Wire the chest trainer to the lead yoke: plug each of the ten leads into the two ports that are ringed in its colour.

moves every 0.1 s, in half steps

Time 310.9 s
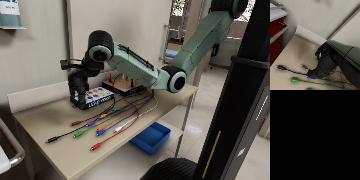C523 R450576389495600498436498577043t520515649i520602650m508552589r487548580e542554410

R495490487513442489500t500510500i500489500
R495492485515444489500t500509500i500489500
R496494483516444491500t500508500i500489500
R496496483518442494500t500509500i500490500
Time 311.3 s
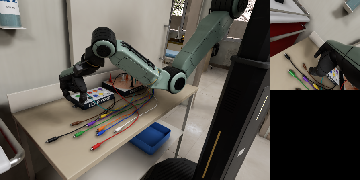C523 R449574385501600510409497541025t520526649i520588650m508552589r487548580e543555411

R497500485517442496500t499509500i500490500
R497500485517442498500t500509500i501489500
R499502485518442500500t500501499i500496499r500500499
R500504484518442502500t500499500i500499500r500501500
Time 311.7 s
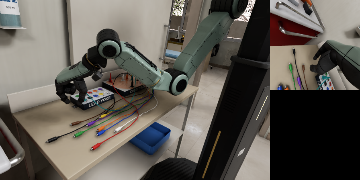C523 R448574382495597524400496497012t520534648i520578650m508552589r487548579e546558413

R502504484518444504500t500501500i500498500
R501504488517444506500t500501500i500499500
R501506488517442508500t501507499i501493499m500500498r500500498
R503508488516442510500t500502500i500498500m500500501r500499500
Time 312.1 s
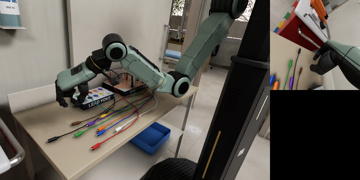C523 R447575379478592531412495453007t520537648i521574650m508552588r487549579e550561417

R504510491514442511500t500501500i500499500m500500501
R504512491511442513500t500505499i501496499m500500499r500500499
R504512493511444515500t499500500i500501500m499500500r500501500
R503512495511444515500t500502500i500498500
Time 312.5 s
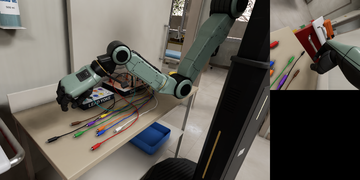C523 R447577377458587527437493423004t520540648i522572649m508552588r487549579e555566423

R503514495509442516500t499497501i499503501m500500501r500500501
R503518495506442518500t500498501
R501518496502444517500
R498520498500446516500
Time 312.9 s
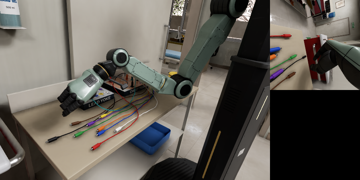C523 R447580375439579508477492403008t519537649i521575650m508552589r487549580e559568430

R496522499500446516500
R495526497498448516500
R493526496496450516500
R493530496494450515500
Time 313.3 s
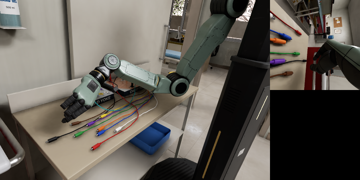C523 R445586373431569477523491403008t519537649i521575650m508552589r487549580e556568434

R491534496494450515500
R487538495493452513500
R485536494493458511500
R487530495494468509500
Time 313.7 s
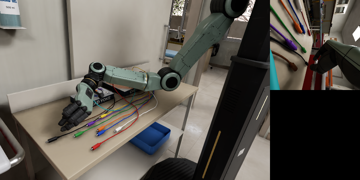C523 R443594370437560451555490417008t519537649i521575650m508552589r487549580e546563436

R491522496495476505500
R495516497497484503500
R498510498500490502500
hold
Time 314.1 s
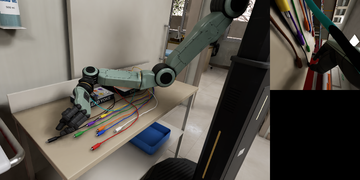C523 R442597369441557443563489423008t519537649i521575650m508552589r487549580e539558436

R500500500500500500500
hold
hold
R490514491
R482524481
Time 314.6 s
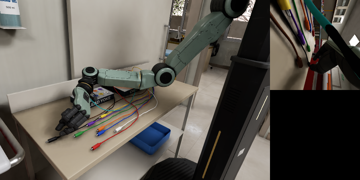C523 R441598369441557443564489423008t519537649i521575650m508552589r487549580e537557436

R480524479
R484522482
R488516489
R495510495
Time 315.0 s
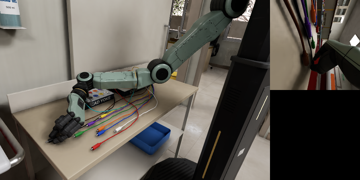C523 R437602365441557443564489424007t517537649i521575650m508552589r487549580e532553434

R497508497
Rt504499500
hold
Rt505499500
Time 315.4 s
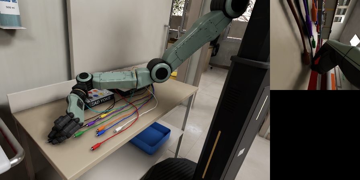C523 R437603364440557443563490423007t516538648i521575650m508552589r487549580e532552433

Rt504501501i500498500
Rt504504501i501495500
Rt503504501
Rt503506500i500495500
Rt503507500i500494500
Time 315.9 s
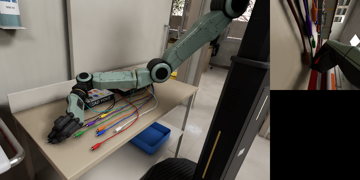C523 R437603364440557443563490423002t516541649i521571651m508552589r487549580e531552433

Rt503507500i501494500
Rt503504499i501496499
Rt503508497i501492497m500500498r500500498
Rt504512495i502488495m500500496r500500496
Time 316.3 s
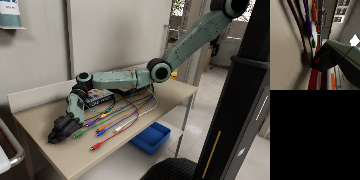C523 R437603364441557443563489423000t517543649i521570651m508552589r487549579e531552433

Ri502487495
Rt503512497i502486496m500500496r500500496
Rm500500496r500500497
Rm500500496r500500497
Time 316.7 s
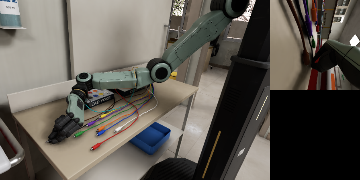C523 R437603364441557443564489424000t517544649i521569651m508553583r487549574e531552433

Rm500500496r500501497
hold
Rm500500496r500501497
hold
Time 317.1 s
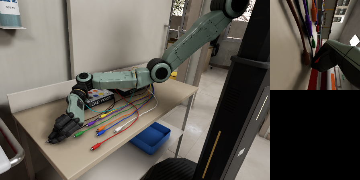C523 R437603364441557443563489423000t517544649i521569651m508553579r487550571e531552433

Ri502486495m500501497r500501497
hold
R502506500502500500500t503514495i503484494r500501499
R502502500502502500500t503516494i503482493
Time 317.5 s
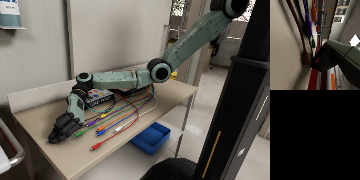C523 R437603364440557443563490423000t517544649i521569651m508554576r487551568e532552433

R503496503500504502500t503517494
R507488506497508503500i503482493
R509478506497512503500t503515496i502485495r500501499
R514472509500520502500t503513496i502486495
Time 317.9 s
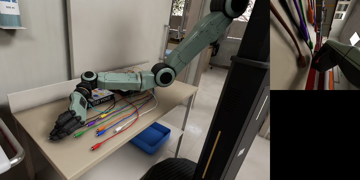C523 R438599366435555448557490419000t517544649i521569651m508554576r487552567e538557434

R518466512500526500500t503508498i502492497m500500499
R517464514500526498500t503509498i502490497
R519464517503532495500t502509498i501491497
R522462521506540491500
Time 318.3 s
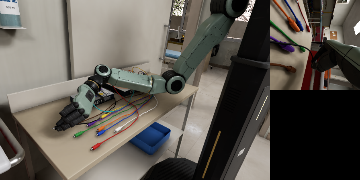C523 R442592370427559466536490407000t518543649i521569651m508554575r487552567e551566435

R523460526507542487500t502511496i502488496
R522462528506542483500t502510497i502490497
R518466527504544481500t501509497i501491497
R518470529503546478500t501510497i501489496
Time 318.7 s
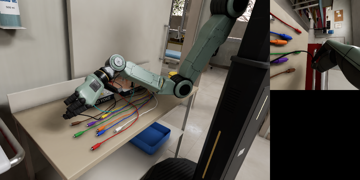C523 R447584377428569493502492400000t517543649i521569650m508554575r487552567e561570435

R518470531501546476500t502512497i502487496
R517470533500548473500t502514496i502486495
R516470537496552472500t503517495i503484494
R514472538494554472500t503518494i503482493
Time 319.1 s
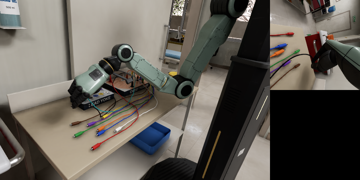C523 R451578386446583516464494407000t517543649i522568650m508554575r487552567e561570432

R511474540490554471500
R511476542488554471500i503483494
R510480545486552472500
R508482547483552476500
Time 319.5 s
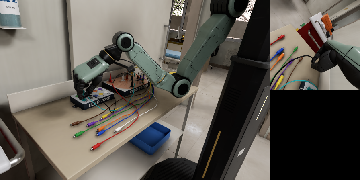C523 R455573396473593523429496430000t517544649i522568650m508554575r487552567e557568431

R506484546481554477500
R505486548478554479500
R503486550476554480500
R503490550475554484500
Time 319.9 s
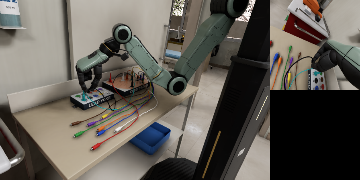C523 R457570405493599514408499461000t517544649i522568651m508554575r487552567e552566432

R502494552474554488500t503515495i502485494
R504496552471554491500t503513496i502486495
R504498552471554493500t502508498i501492497
R504500552472554498500
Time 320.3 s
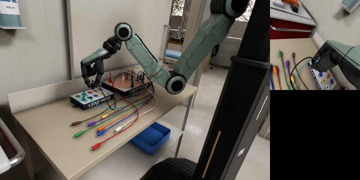C523 R458570418502599489400502507000t517543649i522569650m508554575r487552567e553567437

R502504552473554500500
R502506552472554504500
R505512550472552506500t502510497i501490497
R503518548473554510500t502511497i501489497
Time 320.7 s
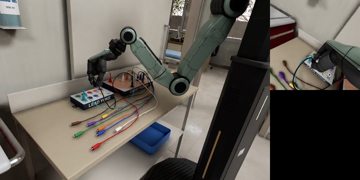C523 R458571428489594469411505546000t517543649i522569650m508554575r487552567e559570441

R502526546475554513500t502510497i501490497
R502536544476554515500t502511497i502489496
R501542541480552516500t502513496i502487495
R497542530485542513500t502511497i502489497
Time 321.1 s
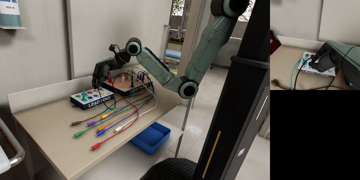C523 R458578436468587462433507574000t517543649i522568650m508554575r487552567e572574443

R496538518491530510500t503513496i502488496
R495532511496518507500t503511497i502489497
R499524506497512503500t502509498i501491497
R499510504
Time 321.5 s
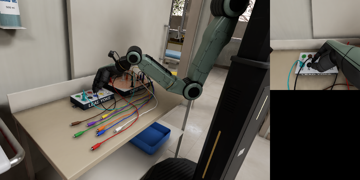C523 R456585440456582464446508584000t517543649i522569651m508554575r487552567e578575443

hold
R500500500m500500501
hold
R497500497
R484502490498500498500
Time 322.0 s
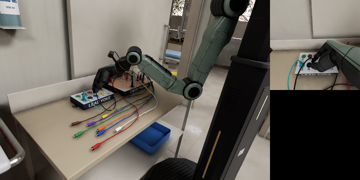C523 R456585440456582464446508584000t517543649i522568650m508554576r487552567e578575443

R473504484495500495500
R477506484
R486508491
R493508496
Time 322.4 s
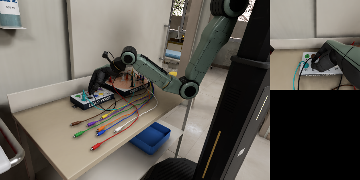C523 R451587436458583462446511584000t517543649i522568650m508554576r487552567e573574442

R498508498
R500510500
R500510500
R500510500
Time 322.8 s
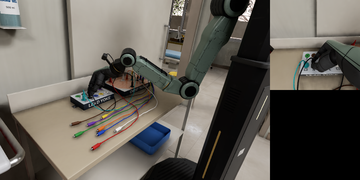C523 R451589436458583462446511584000t517543649i522568650m508554576r487552567e573574442

R502510500
R502508500
Rt502511497i502490497
Rt502513496i502489496
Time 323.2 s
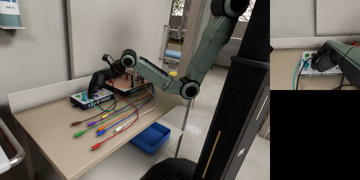C523 R451589436458582462446511584000t517543649i522568650m508554576r487552567e574574442

Rt502515495i502487495
Rt502517494i502485494
R500506502t503520493i503482493
R500508502
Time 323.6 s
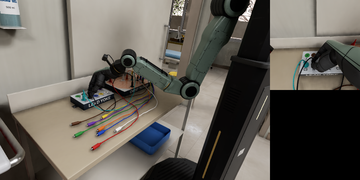C523 R451589436458582462446511584000t517544649i522568650m508554576r487552567e574574442

R500510502
R502510502
R500510502
hold
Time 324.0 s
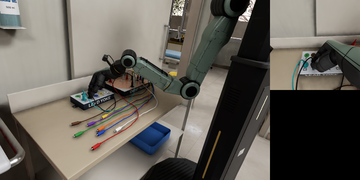C523 R451590437458582462446511584000t517544649i522568650m508554576r487552567e574574442

hold
R500508500
R500510500
hold
R500512500
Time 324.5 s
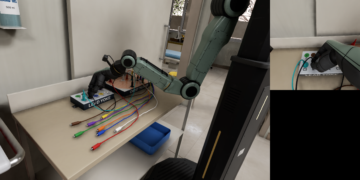C523 R451590437458582462446511584000t517544649i522568650m508554576r487552567e574574442

hold
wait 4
R500512500
hold
hold
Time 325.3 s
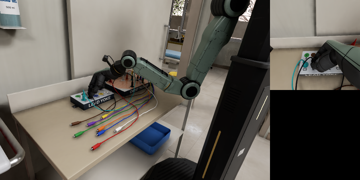C523 R451590437458582462446511584000t517544649i522568650m508554576r487552567e574575442

R500506500t502515495i502486495
R498500500t501505499i501495499
Rt500499500i500501500
hold
